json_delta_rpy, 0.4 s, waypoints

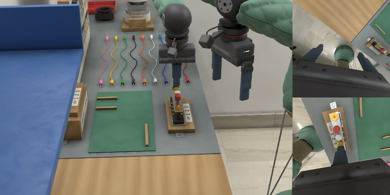R 595 -122 114, 0 0 -100, 92 -39 0, 0. L 631 226 265, 0 0 -100, 0 -100 0, 110. Camera 1232 1108 790, -35 -81 -47, -91 41 -2

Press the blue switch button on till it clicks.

{"right": {"position": {"x": -5.9, "y": -13.3, "z": -9.4}}, "left": {"position": {"x": -0.7, "y": -0.6, "z": 0.3}}}
